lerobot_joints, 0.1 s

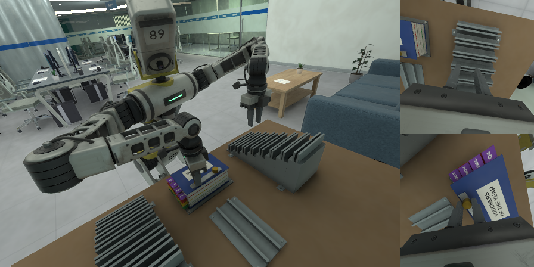R joints 103 50 -100 127 -83 85 -164, 339 -160 100, 0 1 -100, -87 49 0, 21. L joints 120 41 -106 112 -68 87 -130, 387 147 182, 0 0 -100, 29 96 0, 32. Torso joints 335. Base. Camera 657 -436 544, -59 60 -54, 75 65 -11
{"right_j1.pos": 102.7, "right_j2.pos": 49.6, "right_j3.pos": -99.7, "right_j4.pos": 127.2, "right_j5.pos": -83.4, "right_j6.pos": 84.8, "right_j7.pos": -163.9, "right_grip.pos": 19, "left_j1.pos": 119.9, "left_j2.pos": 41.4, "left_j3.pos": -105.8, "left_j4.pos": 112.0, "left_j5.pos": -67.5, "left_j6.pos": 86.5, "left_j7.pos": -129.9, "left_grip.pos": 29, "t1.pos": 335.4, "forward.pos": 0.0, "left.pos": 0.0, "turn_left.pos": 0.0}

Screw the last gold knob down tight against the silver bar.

{"right_j1.pos": 103.6, "right_j2.pos": 49.4, "right_j3.pos": -101.0, "right_j4.pos": 127.2, "right_j5.pos": -83.3, "right_j6.pos": 83.9, "right_j7.pos": -148.4, "right_grip.pos": 0, "left_j1.pos": 119.8, "left_j2.pos": 41.4, "left_j3.pos": -105.9, "left_j4.pos": 112.1, "left_j5.pos": -67.7, "left_j6.pos": 86.4, "left_j7.pos": -129.8, "left_grip.pos": 29, "t1.pos": 336.5, "forward.pos": 0.0, "left.pos": 0.0, "turn_left.pos": 0.0}
